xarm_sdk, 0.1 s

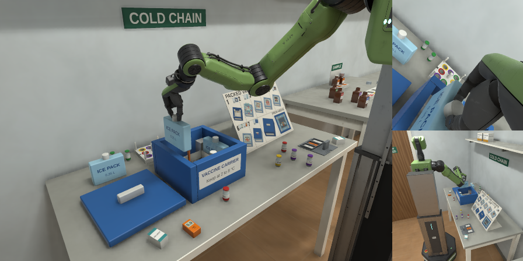R 442 -465 276, -12 -4 -99, 23 -97 2, 11, tips 15 29 124, 15 63 125, 7 45 62, -10 43 56. Base. Camera 740 266 548, -42 -82 -39, -88 47 -4
arm.set_servo_cartesian([442.5, -465.2, 275.6, 179.1, 7.2, 13.5])
arm.set_gripper_position(93)
arm.move_thumb(15.0, 28.5, 124.1)
arm.move_index(15.2, 63.0, 125.3)
arm.move_middle(6.6, 45.0, 62.4)
arm.move_ring(-10.1, 42.7, 55.8)
base.move(0.0, 0.0, 0.0)

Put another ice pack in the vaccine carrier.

arm.set_servo_cartesian([438.8, -466.3, 260.1, 179.2, 7.2, 13.5])
arm.set_gripper_position(0)
arm.move_thumb(15.8, 48.3, 117.3)
arm.move_index(18.3, 43.9, 118.4)
arm.move_middle(6.6, 45.1, 62.4)
arm.move_ring(-10.1, 42.8, 55.8)
